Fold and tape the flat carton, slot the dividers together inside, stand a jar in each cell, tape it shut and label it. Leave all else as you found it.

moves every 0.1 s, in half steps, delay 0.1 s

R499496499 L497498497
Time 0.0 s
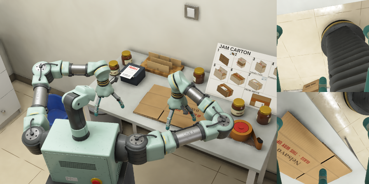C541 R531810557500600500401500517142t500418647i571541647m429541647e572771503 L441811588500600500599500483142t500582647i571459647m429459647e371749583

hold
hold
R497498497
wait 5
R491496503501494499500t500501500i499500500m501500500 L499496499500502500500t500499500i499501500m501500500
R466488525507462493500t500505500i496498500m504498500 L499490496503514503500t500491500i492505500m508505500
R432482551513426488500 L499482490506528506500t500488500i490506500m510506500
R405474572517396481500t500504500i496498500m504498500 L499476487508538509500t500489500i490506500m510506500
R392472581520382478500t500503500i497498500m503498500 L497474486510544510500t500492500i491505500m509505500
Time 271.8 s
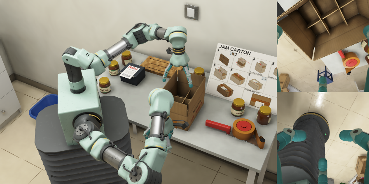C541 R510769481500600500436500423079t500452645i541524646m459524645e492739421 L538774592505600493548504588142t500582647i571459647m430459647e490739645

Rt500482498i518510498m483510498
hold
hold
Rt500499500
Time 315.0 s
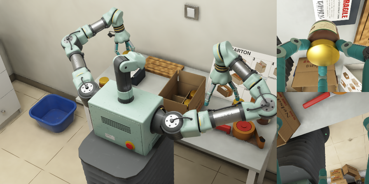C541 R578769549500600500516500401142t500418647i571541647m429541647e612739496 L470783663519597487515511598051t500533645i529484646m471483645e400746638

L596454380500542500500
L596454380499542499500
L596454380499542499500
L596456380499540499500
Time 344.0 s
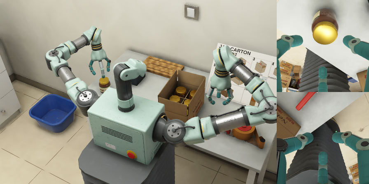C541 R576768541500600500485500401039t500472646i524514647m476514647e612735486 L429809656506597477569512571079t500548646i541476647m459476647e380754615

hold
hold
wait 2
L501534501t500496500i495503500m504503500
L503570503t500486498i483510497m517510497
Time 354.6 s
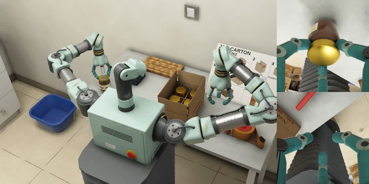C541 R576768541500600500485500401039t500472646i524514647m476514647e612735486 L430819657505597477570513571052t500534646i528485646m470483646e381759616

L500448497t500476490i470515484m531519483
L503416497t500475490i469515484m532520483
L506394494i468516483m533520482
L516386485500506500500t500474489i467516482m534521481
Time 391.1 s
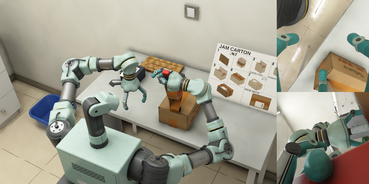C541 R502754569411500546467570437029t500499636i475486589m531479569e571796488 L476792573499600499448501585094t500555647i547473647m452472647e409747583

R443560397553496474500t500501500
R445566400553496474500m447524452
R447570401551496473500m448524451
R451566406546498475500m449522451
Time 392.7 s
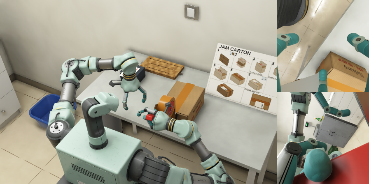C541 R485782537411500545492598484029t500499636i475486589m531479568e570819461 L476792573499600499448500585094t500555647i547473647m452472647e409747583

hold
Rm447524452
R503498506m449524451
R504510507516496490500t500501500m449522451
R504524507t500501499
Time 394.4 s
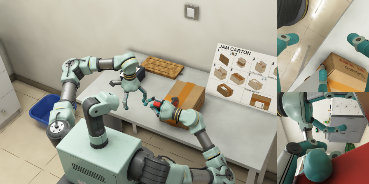C541 R493777552411498545475586455029t500499636i475486589m531479568e570814470 L476792573499600499448501585094t500555647i547473647m452472647e409747583

R469484439517498486500m447524452e506506480
R469488419523498483500m448524451e509508463
R490470412524498485500m449522451e525492454
R517446408523498486500e538474447
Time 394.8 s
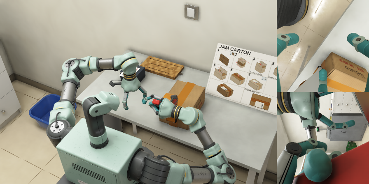C541 R491773546410498544477587457029t500500636i475486589m531479568e571813469 L476792573499600499448501585094t500555647i547473647m452472647e409747583

R542426407520498486500m447524452e549458442
R550422413517498489500m448524451e548452443
R538440439m449522451
Rt500501499
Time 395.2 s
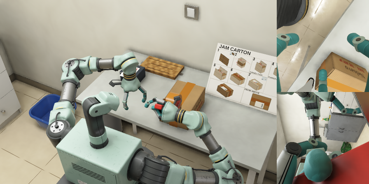C541 R495764533410499544482592466029t500500636i475486589m531479568e577808460 L476792573499600499448501585094t500555647i547473647m452472647e409747583

Rm447524452
Rm448524451
Rt500501498m449522451
R497496497t500499501
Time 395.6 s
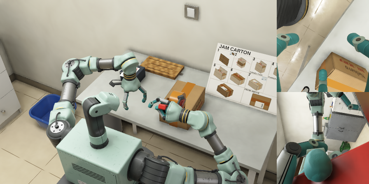C541 R498760529410499543483593468029t500501635i475486589m531479568e579806457 L476792573499600499448501585094t500555647i547473647m452472647e409747583

R506502506497502489500m447524452 L490492498
R530520532478504463500m448524451 L467478504503500500500
R560542556459506440500m449522451 L442464509504500502500
R589558564448510428500 L423454513
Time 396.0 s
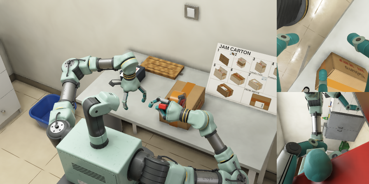C541 R499762530410503543487593465029t500500636i475486589m531479568e580804458 L475792573499600499448500585094t500555647i547473647m452472647e408747583

R609568553445514428500m447524452 L415450510503500503500
R624570534448518437500m448524451 L411450505503500503500
R631570515450522442500m449522451 L409448501
R636566500453524448500 L410450495503498503500
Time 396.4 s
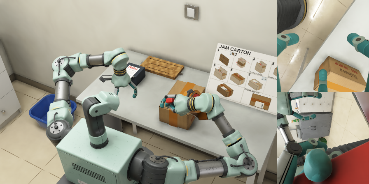C541 R514773539421545540515579440029t500500636i475486589m531479568e587783462 L463785576498600501448498585094t500555647i547473647m452472647e397742582

R639562489454524452500m447524452 L410452492
R639558477456526457500m449524451 L408456488
R639554469457528461500m449522451 L407458484500500500500
R638552459458530465500 L406462480
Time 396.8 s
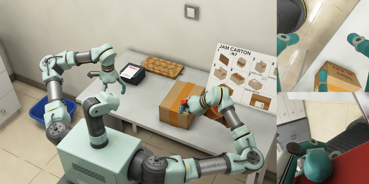C541 R536785539439572534522556420028t500500636i475486589m531479568e590772458 L450778575497600502447496585094t500555647i547473647m452472647e384737578

R635550450458530468500t500500501m447524452 L407464475500500497500
R631550443460532472500t500500499m449524451 L407468470
R627550436461532474500m449522451 L409470466497500497500
R623552432464534477500t500500499 L409474463497502497500
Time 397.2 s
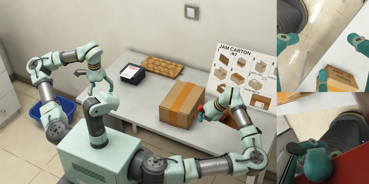C541 R558794532455586524515533407028t500500636i475486589m531479568e592766451 L435772572498600502447497585094t500555647i547473647m452472647e370735573

R607548436466530480500t500501499m447524452 L420480463496502496500
R573532452478522485500t500502499m449524451 L443486472
R537516472487512490500t500502498m449522451
Rt500499501
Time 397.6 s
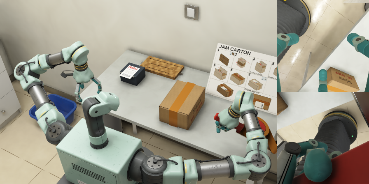C541 R576802522466593514502515401029t500501635i475486589m531479568e592764445 L423769566500600501448499585094t500555647i547473647m452472647e358737567

Rm447524452
R500496500497500494500m449524451
Rm449522451
R499494499497500494500
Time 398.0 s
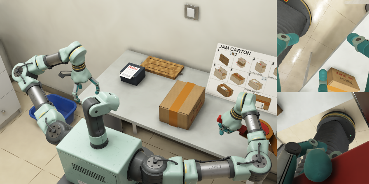C541 R578804521467594513500513401028t500500636i475486589m531479568e592764444 L422769566500600500448500585094t500555647i547473647m452472647e357737566

R497494497m447524452
Rm449524451
Rm449522451
hold
Rm447524452 L496498498
R496494498m449524451
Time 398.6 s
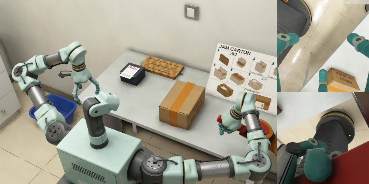C541 R578803521468594512500512401028t500500636i475486589m531479568e592763445 L422769566500600500448500585094t500555647i547473647m452472647e357737566

Rm449522451
Rt500500501 L496498498
Rm447524452
Rm449524451
Rm449522451
hold
Rm447524452 B504503499
Rm449524451 B514510497
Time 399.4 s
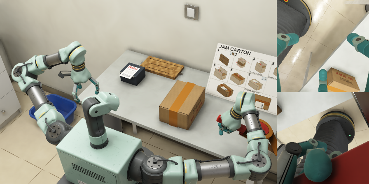C541 R578803521468594512500512401028t500500637i475486589m531479568e592763445 L421768566500600500448500585094t500555647i547473647m452472647e356737566

Rt500501499m449522451 B527519494
B538528492
Rm447524452 B545533491
Rm449524451 B549536490
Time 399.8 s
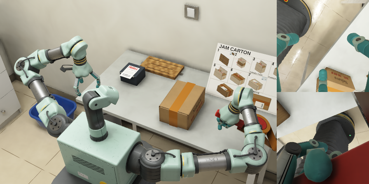C541 R577804535468594512497512401029t500501636i475486589m531479568e590763460 L422769584500600500450500586094t500555647i547473647m452472647e356737585

Rm449522451 B549535490
Rt500499501 B544532491
Rt500499500m447524452 B535525493
Rm449524451 B523517495
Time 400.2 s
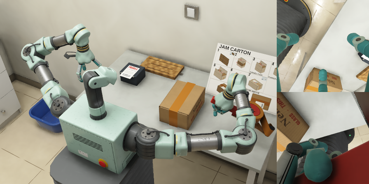C541 R576804554468594513495512401028t500500636i475486589m531479568e587763474 L422769606500600500451500587094t500555647i547473647m452472647e357737605

Rm449522451 B511508497
hold
Rm447524452
R502496496m449524451
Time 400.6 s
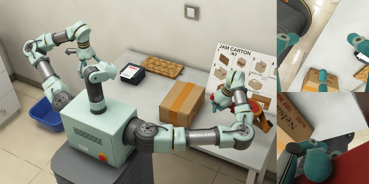C541 R576803557469594513495512401028t500500636i475486589m531479568e587763480 L422768610500600500452500588094t500555647i547473647m452472647e357737614

Rm449522451
Rt500500501
Rm447524452
Rm449524451
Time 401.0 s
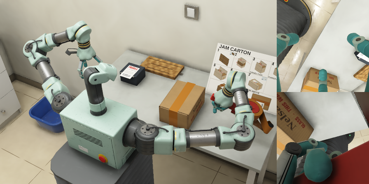C541 R576804557468594513495512401028t500500636i475486589m531479568e587763481 L422769610500600500452500588094t500555647i547473647m452472647e357737614

Rm449522451
Rt500500499
Rm447524452
Rt500501499m449524451
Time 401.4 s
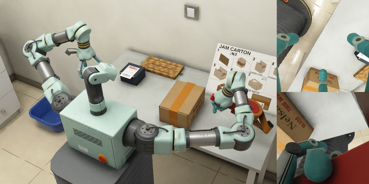C541 R576803557468594513494512401028t500500636i475486589m531479568e587763481 L422768610500600500452500588094t500555647i547473647m452472647e357737614

Rt500501498m449522451
Rt500500501
R497502497t500499501m447524452 L503500503496516496500t500494500i493504500m506503500
R497516497m449524451 L518506513490548487500t500490500i490506500m510505500
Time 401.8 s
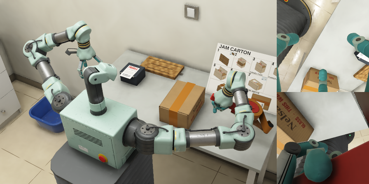C541 R576803557468594513495512401028t500500635i475486589m531479568e587763481 L422769610500600500452500588094t500555647i547473647m452472647e357737614

R499532499m449522451 L532512525485582478500i490506500m510505500
R499544499 L543516533484602469500t500489500i490506500m510506500
R500548500m447524452 L546518539484612463500t500488500i489506500m510506500
R500550497m449524451 L549520542488612456500t500488500i489506500m511507500
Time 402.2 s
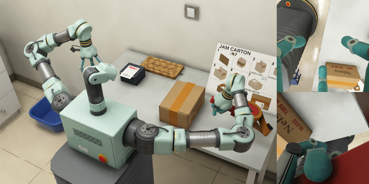C541 R576809557468594513495512401029t500499636i475486589m531479568e587765480 L428771614509599490491510599068t500543647i536480647m463478647e358739615

R500546497m449522451 L547520546494612450500t500487500i490505500m511507500
R500544497 L547522549500610445500t500492498i490505497m511506497
R499540499m447524452 L546524553505608439500t500497500i498501500m503501500
R499534499m449524451 L545526559514604434500t500492498i491505497m510505497
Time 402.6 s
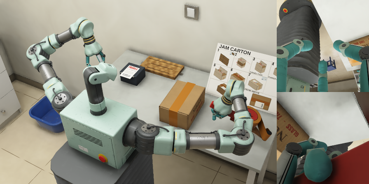C541 R577817557468594513495512401028t500500636i475486588m531479568e586769479 L436774621524594476551509585040t500529646i524486646m476486646e359745617

R499530499m449522451 L543528565523598428500t500482494i480512491m521512490
R499526499 L540530570531592426500t500497499i497502499m504503499
R499522499m447524452 L535534577540588423500t500506502i507496503m493496503
R497520497m449524451 L531538584548584423500
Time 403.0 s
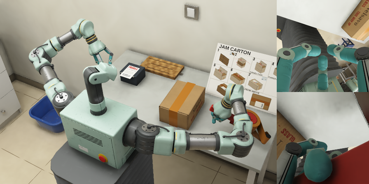C541 R577822557468594513495512401028t500500636i475486588m531479568e586771479 L443778631543584467585475547017t500519643i513492642m487493642e359751618

R499518499m449522451 L525542592557578423500
R499518499t500500499 L519546598565570424500
R499518499t500501499m447524452 L511550603574564427500
R499518499t500501499m449524451 L501556610582556430500
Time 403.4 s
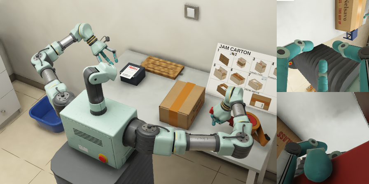C541 R577826557468594513495512401028t500500636i475486588m531479568e586773479 L448785645562572468575434499039t500528647i524486646m476486647e360759619

R499516499t500502498m449522451 L491560614590550435500
R499516499t500499501 L483564616596542444500
R499514499t500499501m447524452 L480558600586532457500
Rm449524451 L483538566560520473500
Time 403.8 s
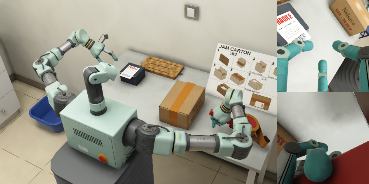C541 R576830557468594513495512401029t500501635i475486588m531479568e586774479 L448794663578560480544426449040t500528647i524486647m476486647e360768619

Rt500502498m449522451 L489520532
Rt500500501
Rt500500501m447524452
Rt500499501m449524451
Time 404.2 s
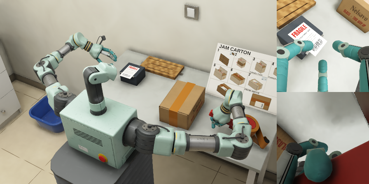C541 R576831557468594513495512401028t500500636i475486588m531479568e586775479 L447798670582556487534435432040t500528647i524486647m476486647e360772618

Rm449522451
hold
Rm447524452
Rm449524451 L500496497
Rm449522451
Rt500500501
Rm447524452
Rm449524451
Rm449522451 L499496496501500499500
hold
R500498497500500500500t500499501i520512434m478519455
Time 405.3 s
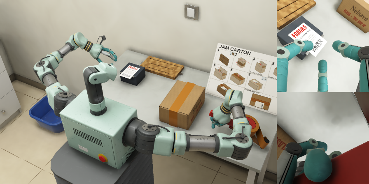C541 R576831557468594513495512401028t500500637i475486588m531479568e586775479 L447798670582556487534435432040t500528647i524486647m476486647e360772618

Rt500491506i509505447m491510469
Rt500472512i495497481m500502504
R499496499t500446514i508503531m485509552
Rt500433506i552528561m440534580
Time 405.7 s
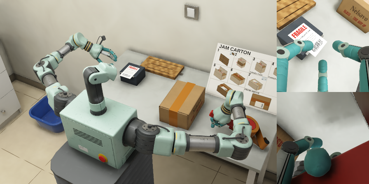C541 R577831557467593513494512401042t500483646i473487592m533477574e586775479 L447797670582556487534435432040t500528647i524486647m476486647e359772618

Rt500452500i598553550m404556572
Rt500470495i588549527m410556542
R499498499500500497500t500486496i558530500m439539506
Rt500492497i523512493m471521493
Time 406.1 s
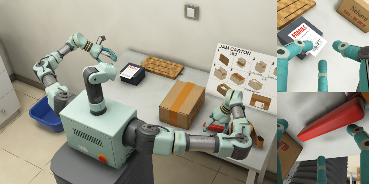C541 R576831557468594513494512401118t500424649i557535652m449526653e586775479 L447798670582556487534435432040t500528647i524486647m476486647e359772618

Rm486510494
hold
R499492496t500504499i499499499m500501498 L499502499t500497500i498502500m502502500
R499460496t500514500i491494500m509495500 L496540496507498487500t500493498i492505497m509505497e486524488
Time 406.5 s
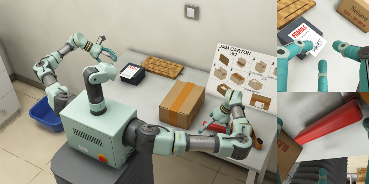C541 R576831557469594513495512401142t500418647i570541647m429540647e586775479 L447798670582556487534435432040t500528647i524486647m476486647e359772618

R500418497t500514500i490494500m511494500 L495588491516494476500t500498500i498501500m502501500e468552472
R499382499t500511500i490494500m510494500 L495624489522490465500t500492497i490505496m510506496e460576461
R496364498t500506500i491495500m509495500 L496636487526490461500t500500501i501500501m499500501
R497358497t500504500i491495500m510495500 L510612490522490468500t500497499i496502499m505503498
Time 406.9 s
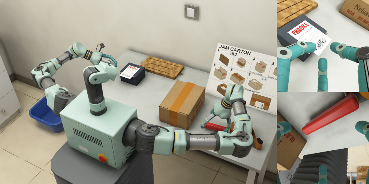C541 R577819557469594514494512401119t500434647i559534647m441534647e586771479 L447810669588546493528437428025t500522645i517490645m483490645e356777615

R499362499t500504500i490495500m510495500 L530582494t500502502i503498502m496498502
R500396497t500505500i491495500m510495500 L551548495507496490500
R500438497t500507500i491494500m510494500 L564524497t500499501i500500502m500500502
Rt500508500i490494500m510494500 L552510497t500495500i498502501m503502501
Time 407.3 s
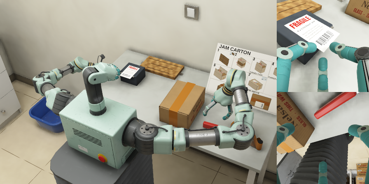C541 R576800557469594514494513401098t500439647i548528647m453528647e587762481 L451823668593536499523439424028t500523647i519489646m481489646e355788612

Rt500508500i490494500m510494500 Li496502500m504502500
Rt500508500i490494500m510494500 Lt500495500i495503500m505503500
Rt500508500i489494500m510494500 Lt500495500i495502500m505503500
Rt500508500i489494500m511494500 Lt500495500i495502500m505503500
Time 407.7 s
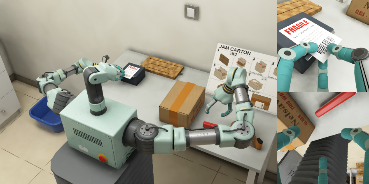C541 R577798557469594513494512401074t500449647i537521647m464521647e587761481 L457824668593536500523440424019t500517647i516492647m485492647e359790613

Rt500511500i489494500m511493500 Lt500495500i494502499m505503499
Rt500512500i489493500m511493500 Lt500495500i494503499m505503499
Rt500512500i489493500m511494500 Lt500495500i493502499m505503500
Rt500513500i495497500m505497500 L500498497t500495500i494502499m504502500
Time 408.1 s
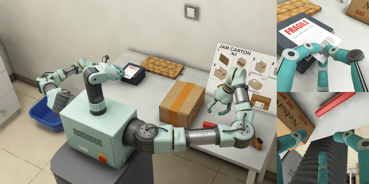C541 R576798557469594513494512401046t500462647i524514647m477513647e587761481 L457824668593536500523440424008t500511647i513495647m490495646e359790613

Rt500513499i495497499m505497499 Lt500495500i493502499m505502500
R499498499t500513499 Lt500501500i492502499m501500499
Rt500506497i488494495m511494495
Rt500501500i498499500m501500500 Lt500493497i490502495m509506495
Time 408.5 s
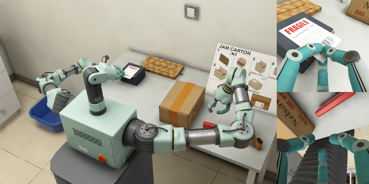C541 R576798557469594513494512401024t500478646i517510646m484509646e587761481 L457824668593536500523440424004t500509647i510498648m491495648e359790613

Rt500504498i494497497m506497497 Lt500480489i476510482m525514483
Rt500516494i484491490m516490490 Lt500470479i465516466m536521467
R497498503t500502501i503502501m497502501 L499496499t500468475i462518461m538522461
R485496539494508500500t500504498i493496497m506496497 L493480501499500501500i463517463m535522463
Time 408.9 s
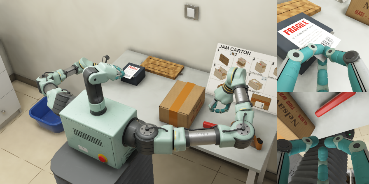C541 R576798557469594513494512401003t500487642i507504641m493504641e587761481 L457824668593536500523440424000t500505646i508500646m495496646e359790613

R469494586487516498500t500492505i510507506m489507506 L484456501494500503500t500470477
R452490623482522495500 L477422502489498503500
R441486640479526492500i509505504 L472396502482496501500t500472478i465517466m532522466
R432482643479530487500 L477376497477494500500t500477484i470514475m527519475
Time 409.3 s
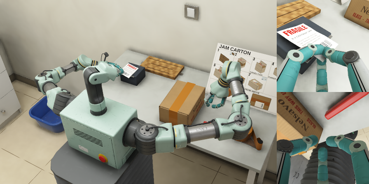C541 R572798569470595510487506401020t500481647i514509646m485509646e586760492 L455817668593537499524437426000t500505645i507499646m496495646e358788613

R425480638479532481500 L485370490475494499500t500479485i472513477m525518477
R421474634481534477500 L505382476475494499500
R417470633484536474500 L526402461477494500500
R414466627488536470500 L558432442483496500500
